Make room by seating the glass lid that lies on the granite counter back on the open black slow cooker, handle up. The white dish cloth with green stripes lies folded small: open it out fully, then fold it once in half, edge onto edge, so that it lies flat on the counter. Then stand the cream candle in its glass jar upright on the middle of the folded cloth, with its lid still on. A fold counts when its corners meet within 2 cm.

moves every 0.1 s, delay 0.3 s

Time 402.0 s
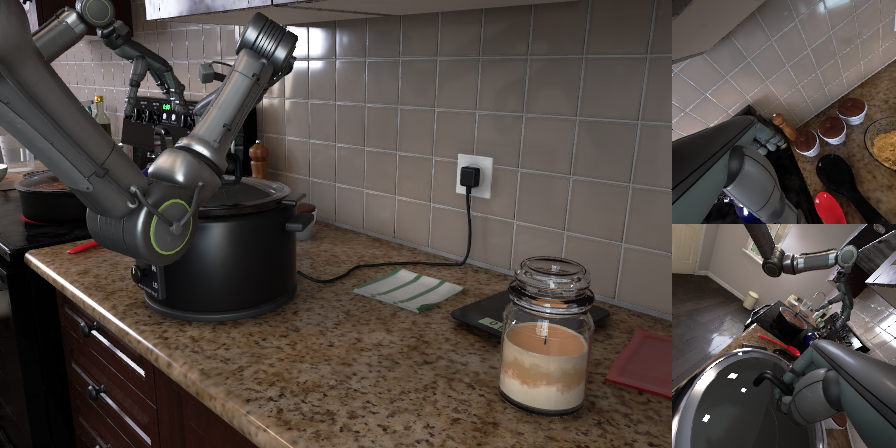C515 R448540505491599509434487574000t519552646i525566650m505557646r485558643l466561630e439544430 L392521607500600500427500432114t518513647i525376648m505376649r485375645l467377622e308512557

Rt499480503i500510500m500514502r501513501l501512500
Rt499475502i500510500m500515501r501515501l500514500
Rt499471501i500510500m500515501r500514501l501512500
R501502498t499469500i500511500m500514501r500512500l501513500
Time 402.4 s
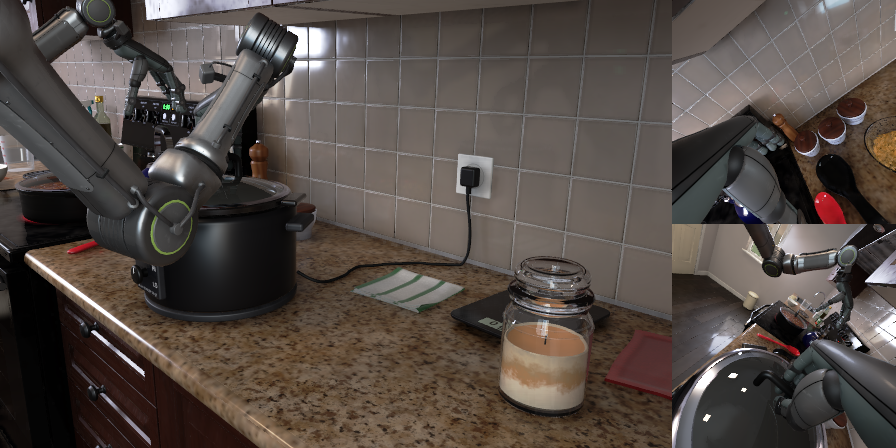C515 R448540505491599509434487574005t519547646i525572649m505567648r484568644l467569630e439544430 L392521607500600500427500432114t518513647i525376648m505376649r485375645l467377622e308512557

Rt499473499i500511500m500512501r500512500l500514500
Rt499477498i500511500m500512500r500512500l500512500
Rt500482498i500511500m500511500r500512500l501509500
Rt501489499i500511500m500511500r500511500l500510500
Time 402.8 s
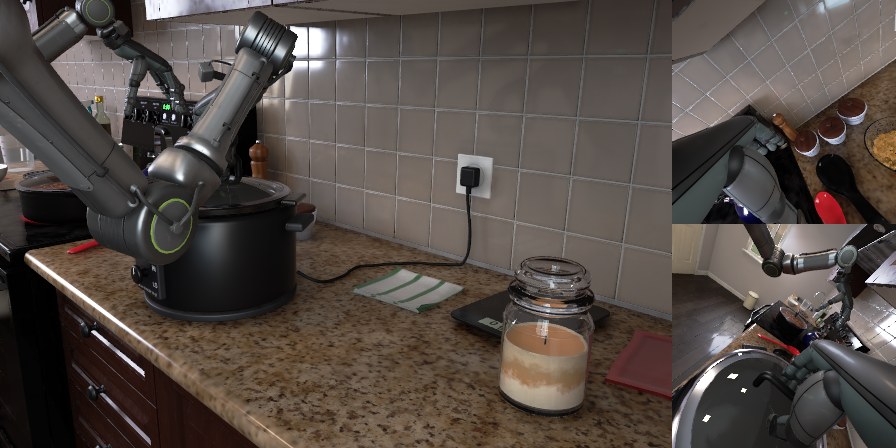C515 R448540505491599509434487574049t518519647i525585649m505585649r485585645l467586630e440544430 L392521607500600500427500432114t518513647i525376648m505376649r485375645l467377622e308512557

Rt501503502i500511500m500511500r500511500l500512499
Rt500505503i500511500m500511500r500511500l500511497
Rt500503502i500511500m500511500r500511500l500509496
Rt500497501i500510500m500511500r500510500l500508497
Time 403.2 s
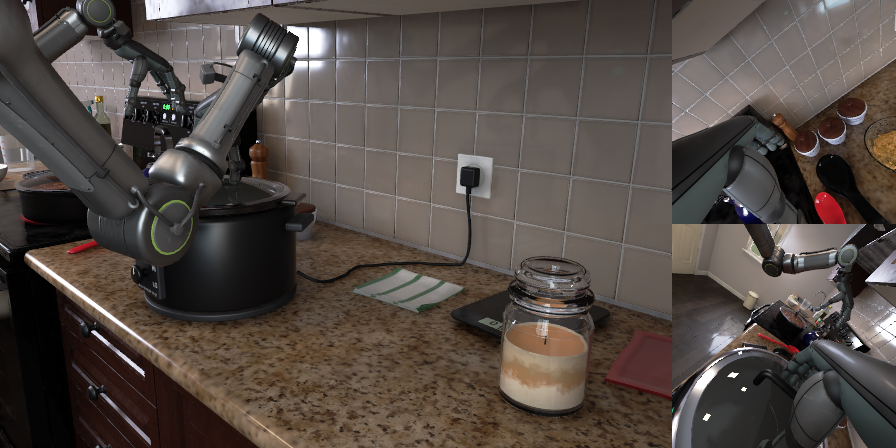C515 R448540505491599509434487574089t518493645i525600650m505600649r485600645l468601631e439544430 L392521607500600500427500432114t518513647i525376648m505376649r485375645l467377622e308512557

Rt500493500i500510500m500511500r500510500
Rt500489498i500510499m500511500r500509500l500508497
Rt500489497r500508500l499508496
Rl499508496
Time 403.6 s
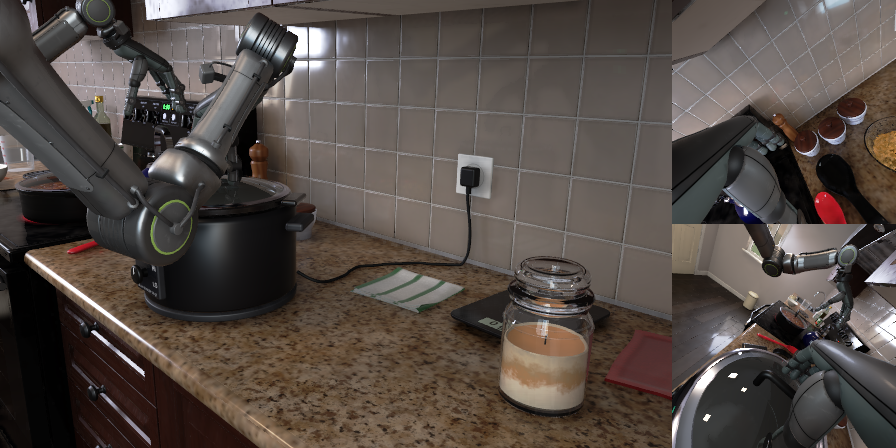C515 R448540505491599509434487574100t518496648i525614650m505614649r485615645l468611628e439544430 L392521607500600500427500432114t518513647i525376648m505376649r485375645l467377622e308512557

Rt500499500
Rt500503501l500502499
hold
hold
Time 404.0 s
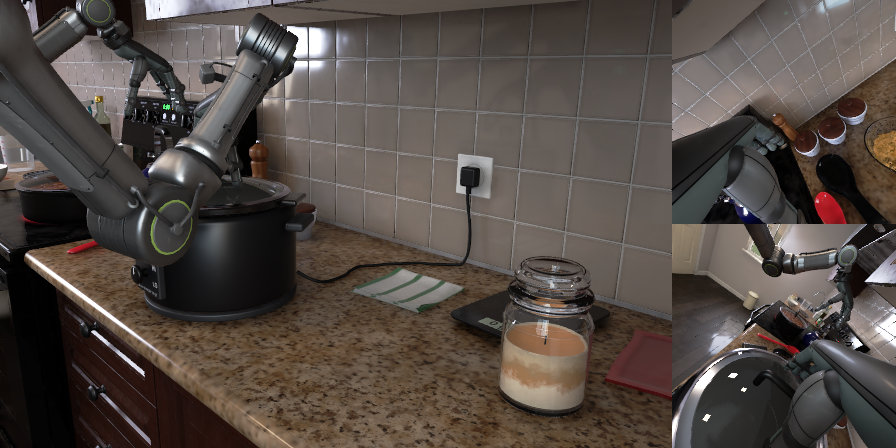C515 R448540505491599509434487574114t518484646i525622649m505625649r485625645l467621623e439544430 L392521607500600500427500432114t518513647i525376648m505376649r485375645l467377622e308512557

hold
hold
hold
hold
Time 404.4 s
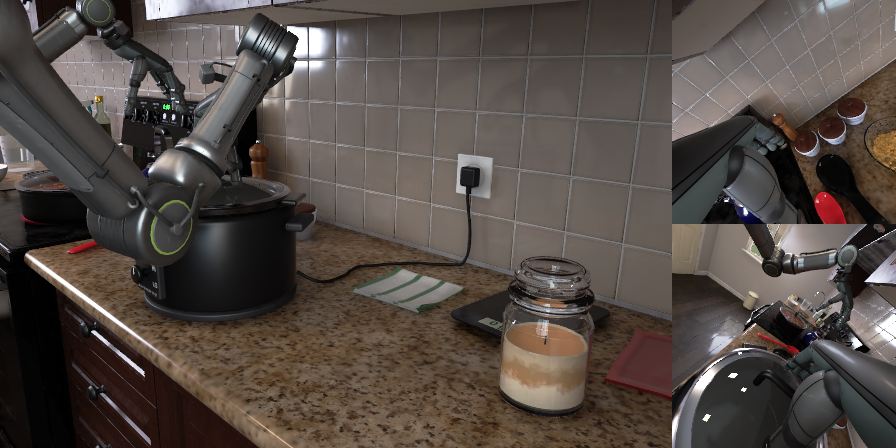C515 R448540505491599509434487574114t518487647i525622649m505625649r485626645l467623622e439544430 L392521607500600500427500432114t518513647i525376648m505376649r485375645l467377622e308512557

hold
hold
hold
hold
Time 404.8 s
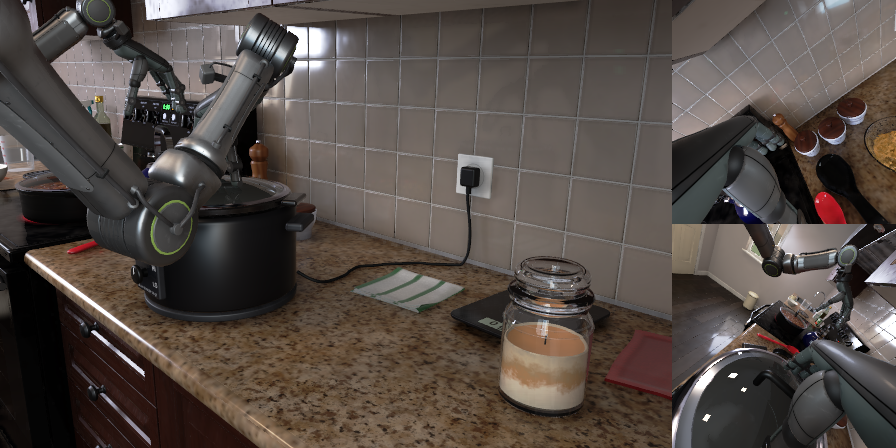C515 R448540505491599509434487574114t518487647i525622649m505625649r485626645l467623622e439544430 L392521607500600500427500432114t518513647i525376648m505376649r485375645l467377622e308512557

hold
R500497498
R500488498500501500500
R501477499501503501500
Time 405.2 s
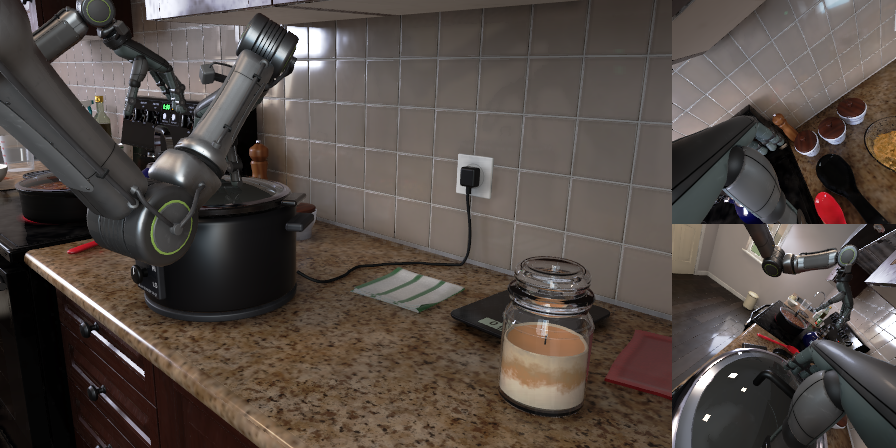C515 R448540505491599509434487574114t518487647i525622649m505625649r485626645l467623622e439544430 L392521607500600500427500432114t518513647i525376648m505376649r485375645l467377622e308512557

R502470498500508502500
R502468497500513503500
R502474496499514503500
R501480496499512503500
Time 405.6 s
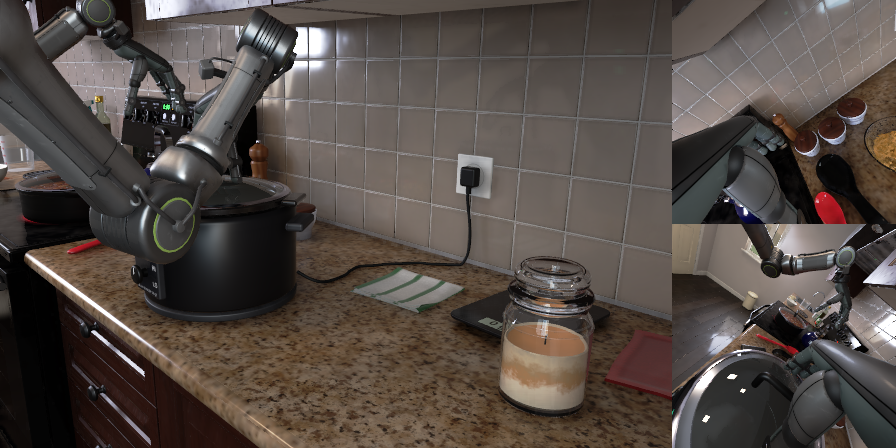C515 R448538505491599509435487575114t518487647i525622649m505625649r485626645l467623622e440543431 L392521607500600500427500432114t518513647i525376648m505376649r485375645l467377622e308512557

R500488497499508502500
R500494497
R500497498
hold
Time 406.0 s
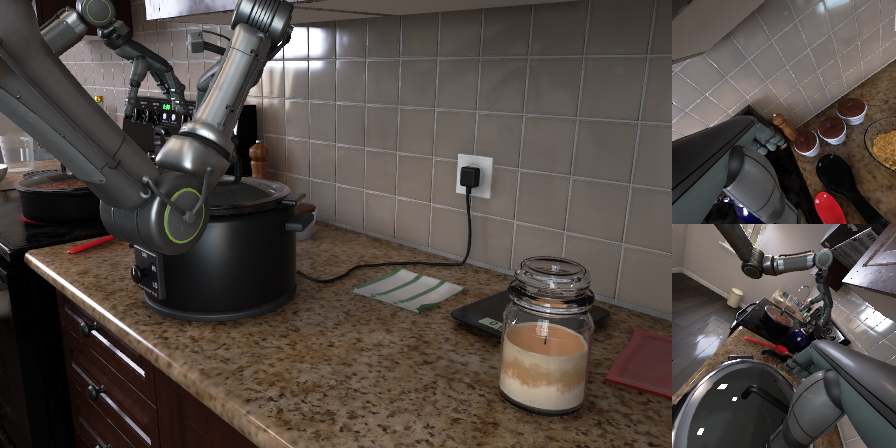C515 R448529504489599510446486583114t518487647i525622649m505625649r485626645l467623622e443541432 L392521607500600500427500432114t518513647i525376648m505376649r485375645l467377622e308512557

hold
hold
hold
hold
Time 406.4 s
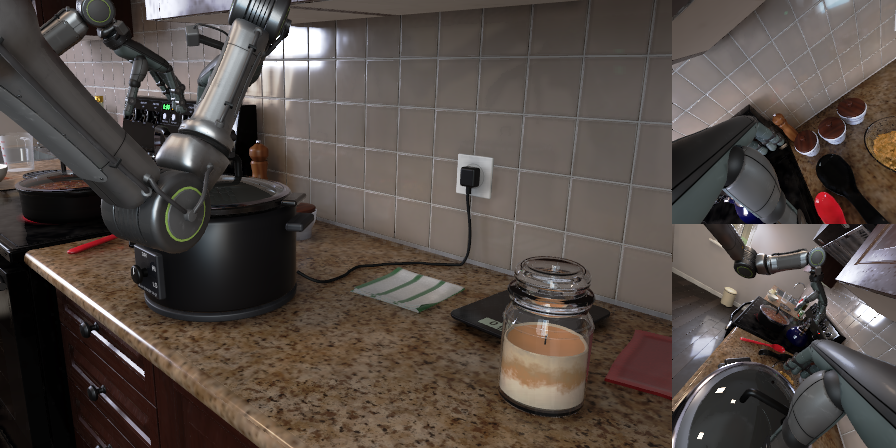C515 R448527504488599510449486585114t518487647i525622649m505625649r485626645l467623622e443541432 L392521607500600500427500432114t518513647i525376648m505376649r485375645l467377622e308512557

Ri499502499m500492500r500498500
Ri497502499m500464493r500476500l501490505
Ri495502499m501437468r501438483l504456506
Ri495503498m502442447r502430453l508428483
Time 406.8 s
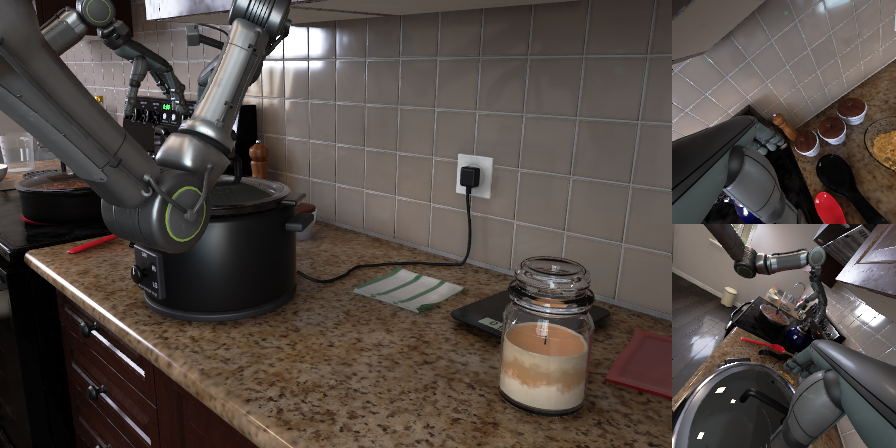C515 R448527504488599510449486585114t518487647i525622649m505625649r485626645l467623622e443541432 L392521607500600500427500432114t518513647i525376648m505376649r485375645l467377622e308512557

Ri496503499m503468454r503453438l507439452
Rm501490475r501484454l503471445
Rm500497492r501498480l501496467
Rm500499494r501500494l500501488
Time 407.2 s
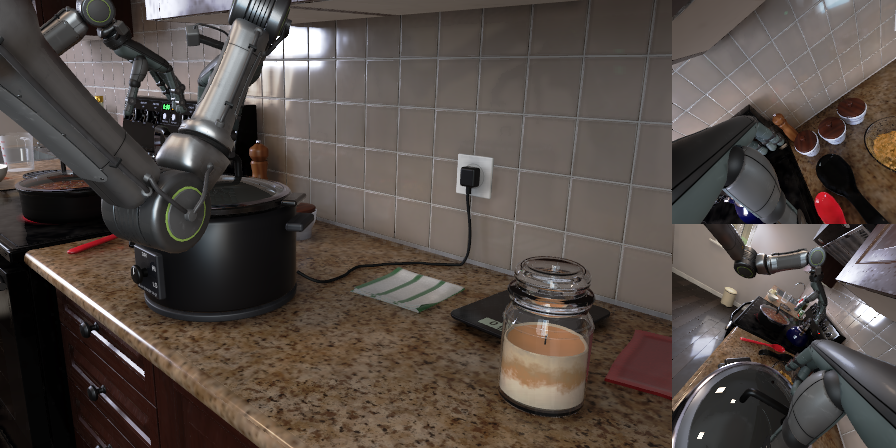C515 R448527504488599510449486585087t518487647i520622649m506561618r486563626l472575627e443541432 L392521607500600500427500432114t518513647i525376648m505376649r485375645l467377622e308512557

Rl501501497
hold
hold
Rl500500499
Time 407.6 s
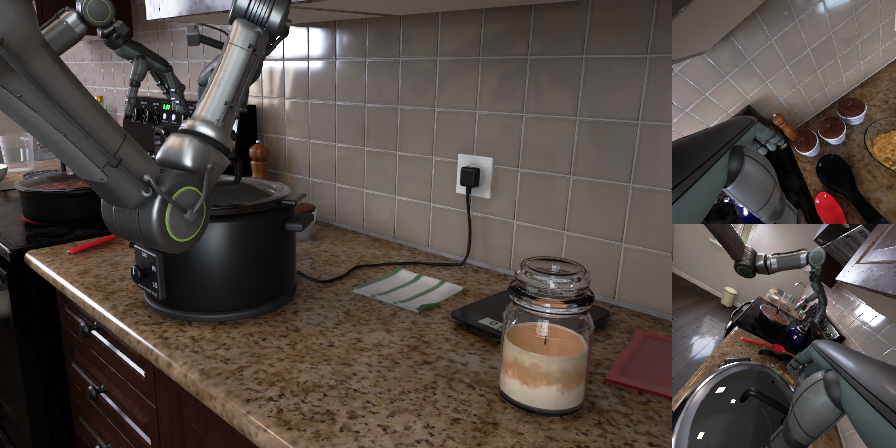C515 R448527504488599510449486585083t518487647i518624648m507551591r488547580l474546573e443541432 L392521607500600500427500432114t518513647i525376648m505376649r485375645l467377622e308512557

hold
hold
hold
hold
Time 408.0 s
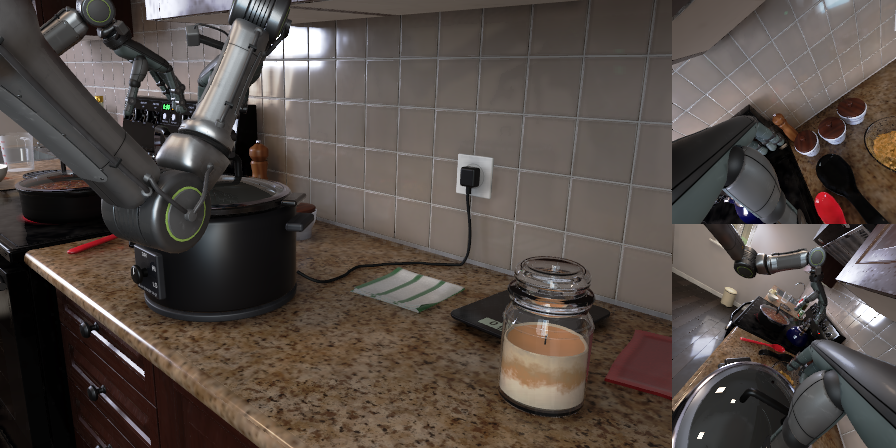C515 R448527504488599510449486585083t518487647i518624648m507552589r489548579l475547571e443541432 L392521607500600500427500432114t518513647i525376648m505376649r485375645l467377622e308512557

hold
hold
hold
hold
